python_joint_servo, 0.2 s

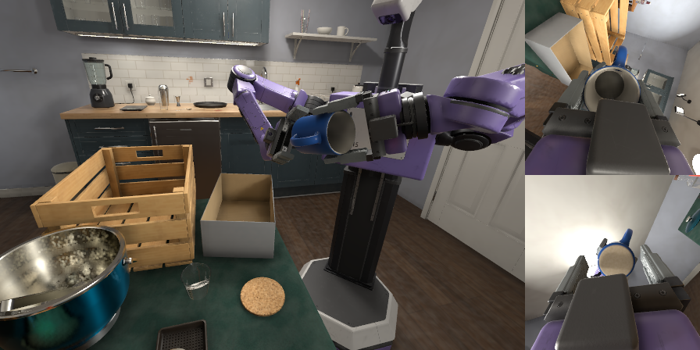R joints 137 57 26 133 133 -70 -111, 509 -121 1106, 67 60 42, 54 -1 -84, 94. L joints 134 27 47 89 41 -50 15, 550 -38 1122, 6 -94 -33, 7 -33 94, 81. Torso joints 672. Camera 986 85 1225, -79 -47 -39, -52 85 3
right.servo_j([2.395, 0.996, 0.447, 2.320, 2.324, -1.224, -1.942])
right.gripper.move(0.094)
left.servo_j([2.339, 0.469, 0.813, 1.553, 0.711, -0.879, 0.260])
left.gripper.move(0.081)
torso.move(0.672)

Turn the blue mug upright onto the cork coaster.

right.servo_j([2.504, 1.048, 0.267, 2.276, 2.045, -1.147, -1.833])
left.servo_j([2.310, 0.417, 0.797, 1.474, 0.665, -0.942, 0.232])
left.gripper.move(0.071)
